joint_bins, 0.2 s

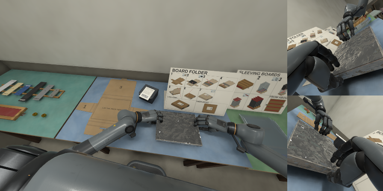R joints -2 79 -40 96 -18 49 58, 424 -265 846, 15 47 -87, 28 82 49, 24, tips 17 27 124, 25 67 125, 6 67 125, -14 67 121. L joints -7 35 -39 128 48 -34 -28, 402 -15 846, 23 -46 -86, -38 77 -51, 24, tips 17 -26 123, 25 -67 125, 6 -67 124, -14 -67 121. Torso joints 670. Base. Head 12 50. Camera 125 16 1420, 63 13 -77, 21 -98 0

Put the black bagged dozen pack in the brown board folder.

128 128 128 134 126 122 130 64 128 128 128 128 128 128 128 128 128 128 128 128 129 122 125 127 120 125 132 65 128 128 128 128 128 128 128 128 128 128 128 128 128 128 128 128 128 128
